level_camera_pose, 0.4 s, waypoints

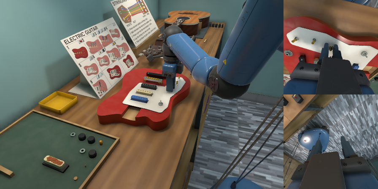R 478 414 961, 0 100 0, 75 0 67, 60. L 104 462 748, 0 100 0, -41 0 -91, 17. Base. Camera 529, -2 55 83, 100 4 0
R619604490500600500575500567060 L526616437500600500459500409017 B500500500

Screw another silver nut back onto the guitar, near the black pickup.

L526616437500600500415500448027 B500501500
